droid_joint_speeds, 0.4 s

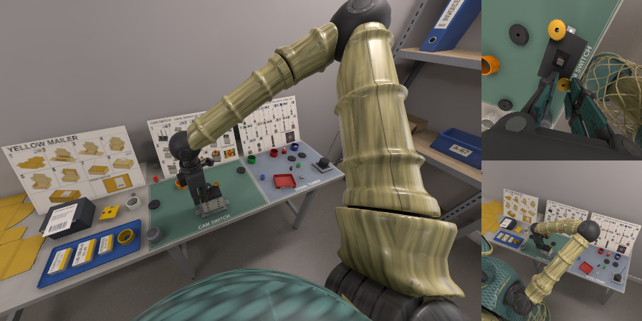R joints 129 26 53 128 -69 -57 -15, 524 -14 136, -1 0 -100, -99 -16 1, 23. Torso joints 541. Base. Camera 129 -30 637, 70 -27 -66, -36 -93 0

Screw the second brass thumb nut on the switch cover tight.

[0.24, -0.18, -0.28, -0.04, 0.23, 0.27, 1.88, 0.84, -0.003, 0.000, 0.000, 0.000]
